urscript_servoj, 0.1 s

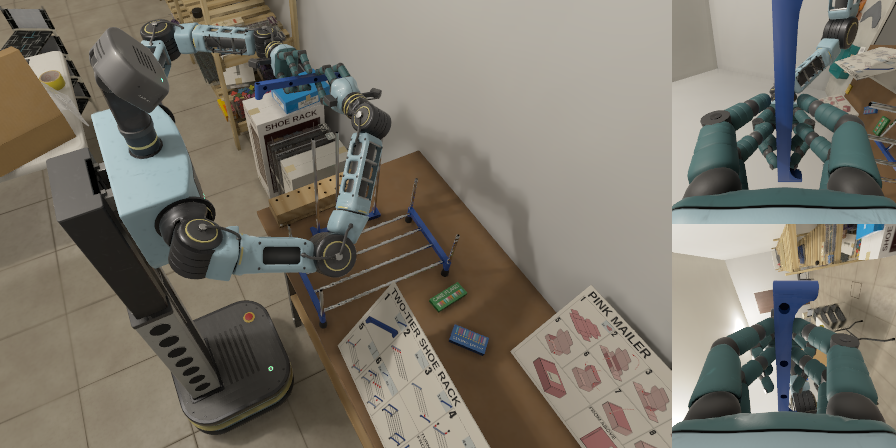R joints 65 20 -44 87 -66 57 -35, 509 91 550, -3 99 -12, -15 -12 -98, 11, tips 18 -14 131, 19 14 131, -19 13 131, -19 -14 130. L joints 89 72 -86 111 7 49 98, 446 101 560, 3 -99 11, -17 -11 -98, 26, tips 19 21 131, 19 -21 131, -19 -21 131, -19 22 131. Torso joints 811. Base. Camera 96 -802 1273, 26 53 -81, 89 -45 -1
servoj([1.1363, 0.3474, -0.7662, 1.5217, -1.1458, 0.9884, -0.6088]) # right
rq_move(229) # right
set_thumb([0.018, -0.014, 0.131]) # right
set_index([0.019, 0.014, 0.131]) # right
set_middle([-0.019, 0.013, 0.131]) # right
set_ring([-0.019, -0.014, 0.130]) # right
servoj([1.5540, 1.2524, -1.4979, 1.9332, 0.1141, 0.8609, 1.7161]) # left
rq_move(196) # left
set_thumb([0.019, 0.021, 0.131]) # left
set_index([0.019, -0.021, 0.131]) # left
set_middle([-0.019, -0.021, 0.131]) # left
set_ring([-0.019, 0.022, 0.131]) # left
set_torso([0.811])
set_base([0.000, 0.000, 0.0000])

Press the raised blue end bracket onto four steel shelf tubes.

rq_move(254) # right
set_thumb([0.018, 0.005, 0.122]) # right
set_index([0.019, -0.017, 0.113]) # right
set_middle([-0.019, -0.017, 0.113]) # right
set_ring([-0.019, 0.014, 0.113]) # right
rq_move(217) # left
set_thumb([0.019, 0.016, 0.131]) # left
set_index([0.019, -0.016, 0.131]) # left
set_middle([-0.019, -0.016, 0.131]) # left
set_ring([-0.019, 0.018, 0.131]) # left
set_base([0.000, 0.000, -0.0001])
